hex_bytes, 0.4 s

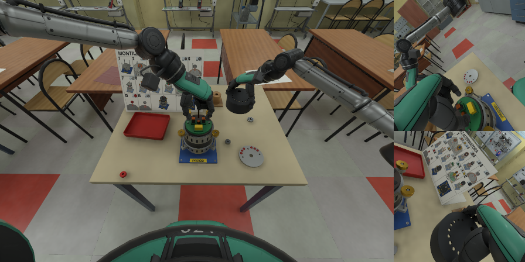R 177 379 477, -1 100 0, -63 -1 77, 96, tips 15 -14 121, 21 109 122, 4 107 125, -12 104 122, -28 103 103. L 4 314 312, 1 100 -1, -100 1 2, 26, tips 15 -19 124, 15 -75 126, 6 -43 74, -10 -40 66, -21 -39 60. Base. Head 0 48. Camera 1366, 0 78 63, 100 0 0

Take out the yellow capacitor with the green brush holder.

925910BA67B78458120C780080080080A8087F48008008007F080180A8008008007F57EA8907E67FE7FFBBC800800800800800800800800800800800800800800800800800800800800
